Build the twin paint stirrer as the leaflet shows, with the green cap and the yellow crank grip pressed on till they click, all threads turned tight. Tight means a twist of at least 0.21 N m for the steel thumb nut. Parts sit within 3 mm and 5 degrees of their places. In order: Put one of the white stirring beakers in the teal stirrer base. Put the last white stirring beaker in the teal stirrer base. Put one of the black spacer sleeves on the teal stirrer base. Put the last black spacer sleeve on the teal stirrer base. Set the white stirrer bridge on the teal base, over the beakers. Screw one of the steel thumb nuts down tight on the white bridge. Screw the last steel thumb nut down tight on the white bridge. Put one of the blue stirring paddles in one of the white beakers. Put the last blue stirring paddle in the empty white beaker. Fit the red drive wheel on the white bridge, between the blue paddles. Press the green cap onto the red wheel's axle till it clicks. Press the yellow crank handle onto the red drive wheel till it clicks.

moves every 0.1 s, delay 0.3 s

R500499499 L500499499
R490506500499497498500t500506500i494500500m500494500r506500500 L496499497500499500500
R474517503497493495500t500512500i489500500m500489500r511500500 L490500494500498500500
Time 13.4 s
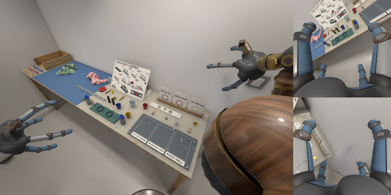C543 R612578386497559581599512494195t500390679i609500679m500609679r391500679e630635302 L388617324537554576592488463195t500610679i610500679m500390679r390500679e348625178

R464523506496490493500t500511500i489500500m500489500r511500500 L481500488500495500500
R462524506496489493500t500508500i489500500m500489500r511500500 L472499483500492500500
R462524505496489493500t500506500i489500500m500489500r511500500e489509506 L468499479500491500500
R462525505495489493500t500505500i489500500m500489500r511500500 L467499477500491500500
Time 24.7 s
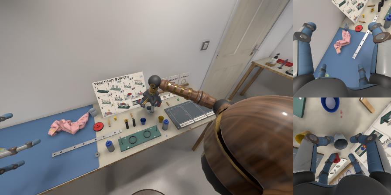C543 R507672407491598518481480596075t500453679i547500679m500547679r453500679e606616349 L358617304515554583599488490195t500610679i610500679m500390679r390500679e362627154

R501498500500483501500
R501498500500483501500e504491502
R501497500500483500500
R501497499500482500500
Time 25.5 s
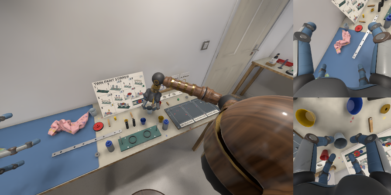C543 R507670407483598511434480572075t500453679i547500679m500547679r453500679e611609350 L358617304515554583599488490195t500610679i610500679m500390679r390500679e362627154

R501498500500483500500e499492504
R500497500500482500500
R500497500500483500500
R500498499500490500500
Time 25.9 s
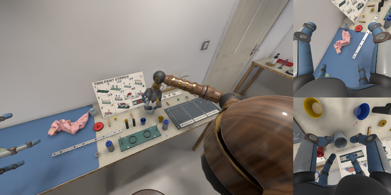C543 R507669407480598506417480552075t500453679i547500679m500547679r453500679e611606350 L358617304515554583599488490195t500610679i610500679m500390679r390500679e362627154

hold
hold
hold
hold
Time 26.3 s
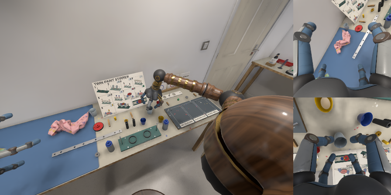C543 R507669407480598502407480532075t500453679i547500679m500547679r453500679e611604352 L358617304515554583599488490195t500610679i610500679m500390679r390500679e362627154

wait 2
R500512500t500506499i496500500m500496500r504500500
R500524501t500506499e496511498
R500526500t500505500i496500500m500496500r504500500e496511498
R501521499t500504500i496500500m500496500r504500500e497510498
R500516499t500504500i496500500m500496500r504500500e497509498
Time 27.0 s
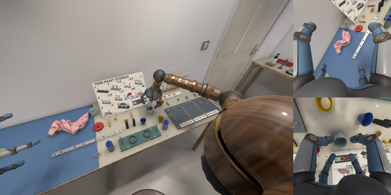C543 R507671407480598502407480532073t500454679i547500679m500547679r453500679e610605352 L358617304515554583599488490195t500610679i610500679m500390679r390500679e362627154

R500511499t500504500i496500500m500496500r504500500e498506499
R501506499t500504500i496500500m500496500r504500500
R501502499t500504500i496500500m500496500r504500500
Rt500504500i496500500m500496500r504500500
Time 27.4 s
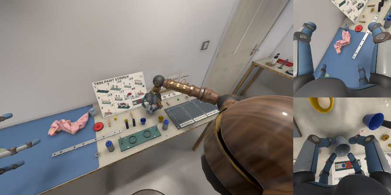C543 R506681407480598501407480532061t500460678i541500679m500541679r458500679e609609350 L358617304515554583599488490195t500610679i610500679m500390679r390500679e362627154

Rt500504500i496500500m500496500r504500500
Rt500504500i496500500m500496500r504500500
Rt500499500i496500500m500495500r504500500
Rt500499500i501500500m500501500r504500500
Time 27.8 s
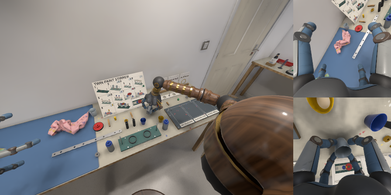C543 R506682407480598502407480532053t500465678i537500679m500537679r462500679e609610350 L358617304515554583599488490195t500610679i610500679m500390679r390500679e362627154

Ri501500500r505500500
Rt500503499i496500499m500496498r503500499
Rt500506498i490500497m500490497r506500497
Rt500508497i487500495m500487495r509500495
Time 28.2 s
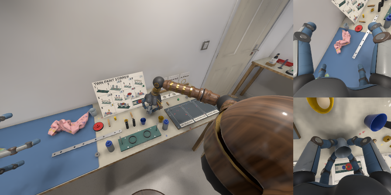C543 R506682407480598502407480532049t500466679i535500679m500535679r467500679e609610350 L358617304515554583599488490195t500610679i610500679m500390679r390500679e362627154

Rm500489496
R500497499
R500486498501500500500
R500474496504501499500
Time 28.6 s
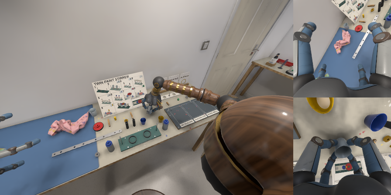C543 R506682407480598502407480532047t500467679i534500679m500533678r469500678e609610350 L358617304515554583599488490195t500610679i610500679m500390679r390500679e362627154

R500467487509502497500
R499465476513502495500e511481500
R498468465513502495500e510483499
R496474458510502497500e506489499
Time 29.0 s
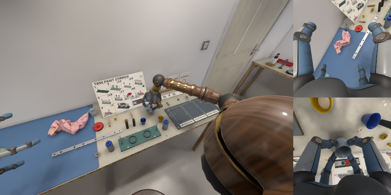C543 R506675406481598506407480532046t500468678i534500679m499533678r469499678e610608350 L358617304515554583599488490195t500610679i610500679m500390679r390500679e362627154

R496481454505501498500
R496486452501501499500
R496491450
R496495450498501501500
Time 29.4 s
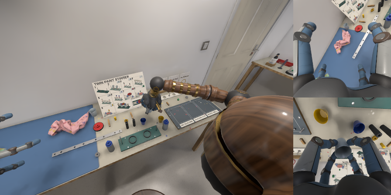C543 R505663393487596523407480531046t500468678i534500679m499533678r469499678e615601349 L358617304515554583599488490195t500610679i610500679m500390679r390500679e362627154

R497499450496500502500e499507497
R497502452492500502500
R497505462488499503500
R498510472485499505500
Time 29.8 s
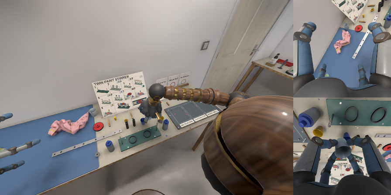C543 R503658369487596524408479533046t500468678i534500679m499533678r469499678e616603348 L358617305515554583599488490195t500610679i610500679m500390679r390500679e362627154

R500521484487499504500
R501530493491499503500
R501529498i489499496r508501497
R500522499
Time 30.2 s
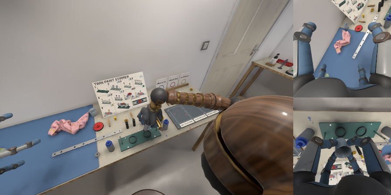C543 R502662354481598508409480536046t500468678i534500679m499533678r469499678e617608345 L358617305515554583599488490195t500610679i610500679m500390679r390500679e362627155

R500512499
hold
hold
R501499499
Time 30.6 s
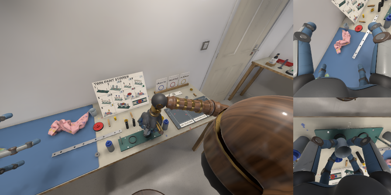C543 R501673353479598502409480536046t500468679i534500679m499533678r469499678e619616339 L358617305515554583599488490195t500610679i610500679m500390679r390500679e361627155

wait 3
R500504500501500498500
R499508501501500497500
R499509501
R500507500
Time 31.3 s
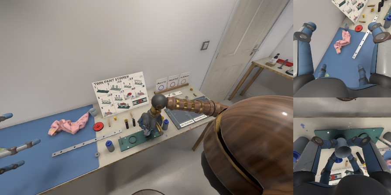C543 R502674353480598503409480536046t500468679i534500679m499533678r469499678e619616339 L358617305515554583599488490195t500610679i610500679m500390679r390500679e361627155

R501506499
R501505498
hold
hold
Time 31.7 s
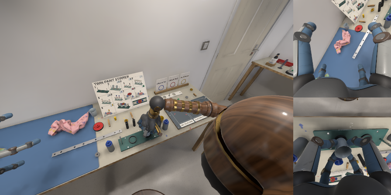C543 R501678353482598503408482536046t500468679i534500679m499533678r469499678e617617340 L358617305515554583599488490195t500610679i610500679m500390679r390500679e362627155

hold
R500500500t500504499i494499498m500495499r504500499
Rt500499500i499500500m500499500r501500500
R501500499i501500500m500501500r499500500
R501500499t500498500i502500500m500502500r499500500
Ri502500499m500502499r498500499
Rt500497500i503500500m500503500r497500500
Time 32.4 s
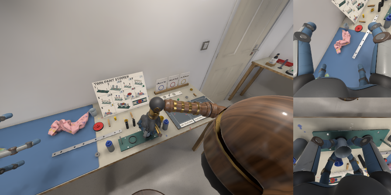C543 R501679353482598503408482536047t500467679i534500679m499534679r468499679e617618339 L358617305515554583599488490195t500610679i610500679m500390679r390500679e362627155

Rt500492500i508500500m500508500r491500500
Rt500490500i509500500m501509500r489501500
Rr491501500
hold
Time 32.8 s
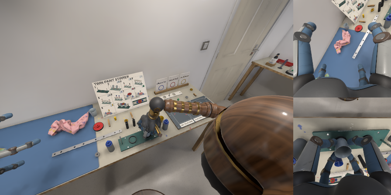C543 R501679353482598503408482536052t500465679i537500679m499536678r466499678e617618339 L358617305515554583599488490195t500610679i610500679m500390679r390500679e362627155

R501498500t500501500i499500500m500500501r499500500
R501487500
R500473499501500500500i499500500m500499500r501500500
R492464493504500500500e491485518
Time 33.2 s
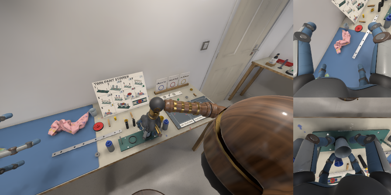C543 R501679353482598503408482536070t500455679i545500679m500545678r456500678e617618339 L358617305515554583599488490195t500610679i610500679m500390679r390500679e362627155

R482461488507500501500e481487524
R468467490509500502500e467492531
R457476495511500503500
R451483501511499503500
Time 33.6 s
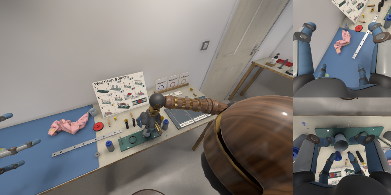C543 R500669352482598506408481535068t500456679i544500679m500544679r456500678e615614343 L358617305515554583599488490195t500610679i610500679m500390679r390500679e361627155

R450487506508499503500
R450490509505499502500
R450491511503499501500e446494523
R451492513502499501500e450491519
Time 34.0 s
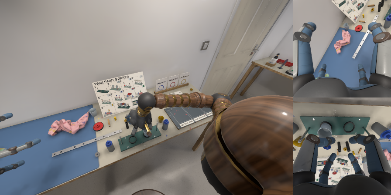C543 R482657351479595521409473531068t500457679i544500679m500544679r456500678e597611357 L358617305515554583599488490195t500610679i610500679m500390679r390500679e361627155

R451494514501499501500e452492515
R452495515501498501500e454492512
R452496517e456492509
R452496518501499501500e457492507
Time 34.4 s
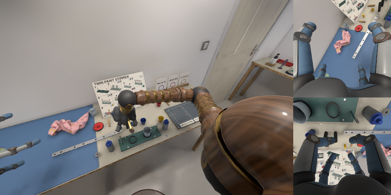C543 R460654356478594525409471529068t500457679i544500679m500544679r456500678e573609368 L358617304515554583599488490195t500610679i610500679m500390679r390500679e362627154

R452497519501499501500e458491505
R453498520
R454499521501499501500
R454500522501498501500
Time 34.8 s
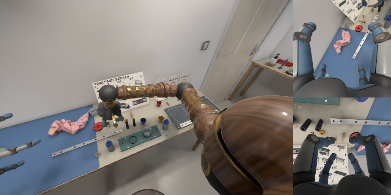C543 R438652363477594525408471527068t500457679i544500679m500544679r456500678e553605372 L359617304515554583599488490195t500610679i610500679m500390679r390500679e362627154

R455501524e460489498
R455501525501499500500
R456502526501499499500
R457504528502499496500
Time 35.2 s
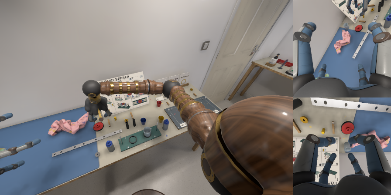C543 R419652371478594525408471526068t500457679i544500679m500544679r456500678e534601373 L359617304515554583599488490195t500610679i610500679m500390679r390500679e362627154

R458506530504499494500
R465508530505500492500e444482482
R474510530506501490500e445483478
R485514527505501490500e456491477
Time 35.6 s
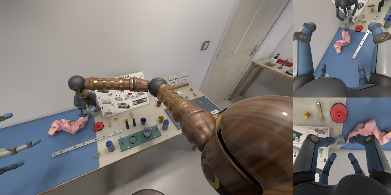C543 R396653383481595525406475524068t500457679i544500679m500544679r456500678e514596370 L359617304515554583599488490195t500610679i610500679m500390679r390500679e362627154

R502525520504501493500e478503486
R513532513503500497500e497512496
R513530507502500499500
R508520503
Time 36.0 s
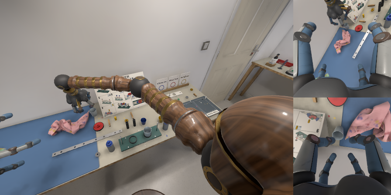C543 R384658396496595530403488523068t500457679i544500679m500544679r456500678e491589361 L359617304515554583599488490195t500610679i610500679m500390679r390500679e363627154

R504510500
hold
hold
hold
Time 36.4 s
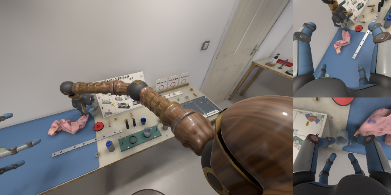C543 R388670399499595533403491523068t500457679i544500679m500544679r456500678e491594359 L359617304515554583599488490195t500610679i610500679m500390679r390500679e362627154

hold
hold
hold
hold
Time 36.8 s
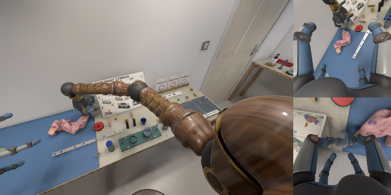C543 R388671399499594533403491523068t500457679i544500679m500544679r456500678e492595360 L359617304515554583599488490195t500610679i610500679m500390679r390500679e363627154

hold
R504505501t500505500i496500500m500496500r503500500
R506513503i495500500r504500500
R505518502t500505500m500496500
R503519500t500505500i495500500m500495500r504500500
R501515499t500505500i495500500r504500500
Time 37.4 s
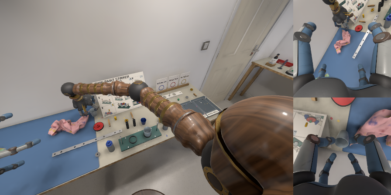C543 R388672400499594533403491523066t500458679i543500679m500543679r457500678e492595360 L359617304515554583599488490195t500610679i610500679m500390679r390500679e363627154

R501510499t500505500i495500500m500495500r504500500
R501505499t500505500i495500500m500495500r504500500
R502502499t500505500i495500500m500495500r504500500
R502500500t500501499i498500499m500498499r501500499
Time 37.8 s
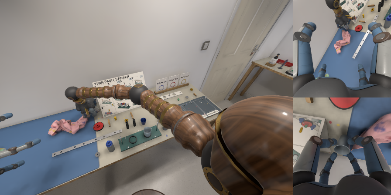C543 R389680400499594533403491523053t500465679i537500679m500537679r461500678e492599358 L359617304515554583599488490195t500610679i610500679m500390679r390500679e362627154

Rt500504497i494500497m500494497r506500497
Rt500507496i490500495m500489495r510500496
hold
hold
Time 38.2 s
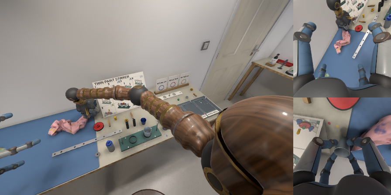C543 R389682400499594533403491523048t500468679i534500679m500535680r463500679e492600358 L359617304515554583599488490195t500610679i610500679m500390679r390500679e362627154

hold
hold
R500486496500500501500
R500471491499500503500e506488507
R504461483498499507500e521486516
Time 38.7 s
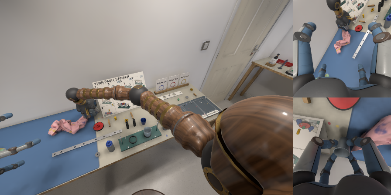C543 R389682400499594533403491523046t500469678i533500678m500534678r465500678e492600358 L359617304515554583599488490195t500610679i610500679m500390679r390500679e362627154

R510458475496499510500
R519460470495499512500
R525465467495499512500
R531471466495500510500e545509513
